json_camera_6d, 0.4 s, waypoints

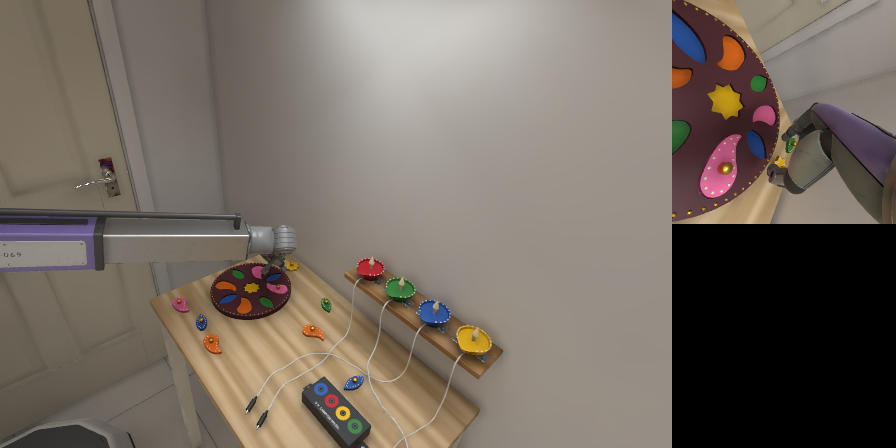R -193 135 1209, 21 62 76, -76 -39 53, 20, tips 15 20 121, 15 77 123, 7 34 83, -8 31 74, -18 31 68. Base. Camera 825, 8 -85 -53
{"arm": {"position": [-0.193, 0.135, 1.209], "rotation": [-0.618, 0.685, -0.385, -0.757, -0.386, 0.528], "gripper": 0.020, "thumb": [0.015, 0.020, 0.121], "index": [0.015, 0.077, 0.123], "middle": [0.007, 0.034, 0.083], "ring": [-0.008, 0.031, 0.074], "little": [-0.018, 0.031, 0.068]}, "base": [0.000, 0.000, 0.000]}

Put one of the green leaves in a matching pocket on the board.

{"arm": {"position": [-0.214, 0.081, 1.314], "rotation": [-0.787, 0.603, -0.127, -0.491, -0.488, 0.722], "gripper": 0.020, "thumb": [0.015, 0.020, 0.121], "index": [0.015, 0.075, 0.123], "middle": [0.006, 0.037, 0.087], "ring": [-0.008, 0.032, 0.077], "little": [-0.017, 0.032, 0.070]}, "base": [0.000, 0.000, 0.000]}
